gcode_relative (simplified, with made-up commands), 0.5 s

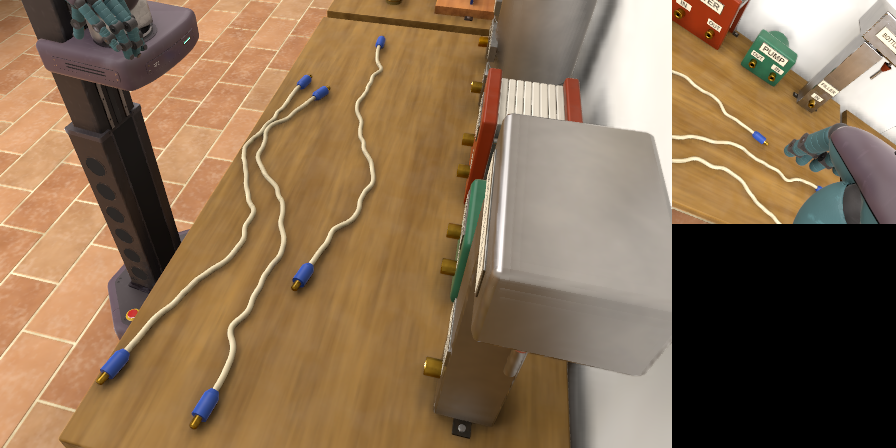R 295 -279 397, 0 0 -100, 100 0 0, 96, tips 15 -12 123, 21 106 124, 4 106 125, -13 107 122, -28 104 102. Base. Camera 934 -892 803, -26 65 -71, 93 38 0

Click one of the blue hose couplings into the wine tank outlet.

G91 G1 X2.0 Y0.5 Z-0.3 A0.0 B0.2 C0.0 S96.0
M100 (base) 117.9 26.5 6.4
